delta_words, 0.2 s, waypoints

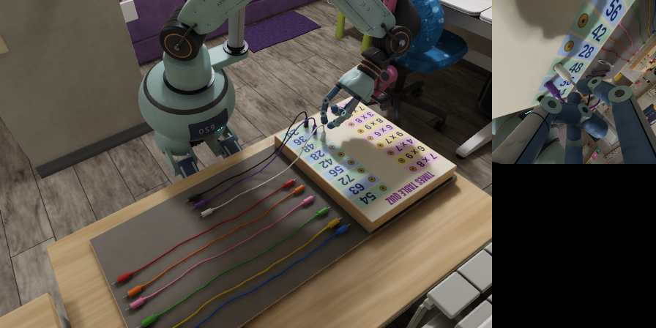R 180 676 787, -61 68 -41, -56 -73 -39, 19, tips 0 28 102, 11 6 146, -10 6 147. Base. Camera 780, -5 72 69, 100 7 0

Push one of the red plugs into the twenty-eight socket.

R left 10 up 31 near 14 tipaway 4 tipright 6 close 1t500500499i500500500m500500500 B500500500
